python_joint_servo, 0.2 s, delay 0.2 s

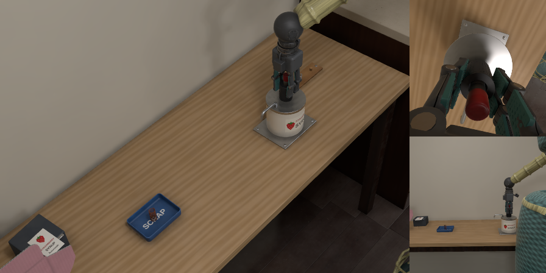R joints 148 20 27 105 144 57 145, 714 -153 182, 0 1 -100, -94 33 0, 40. Torso joints 504. Base. Camera 272 1220 1502, 33 -60 -73, -91 -41 -7
arm.servo_j([2.575, 0.349, 0.464, 1.835, 2.511, 0.988, 2.538])
arm.gripper.move(0.040)
torso.move(0.504)
base.move(0.000, 0.000, 0.000)

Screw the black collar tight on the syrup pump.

arm.gripper.move(0.052)
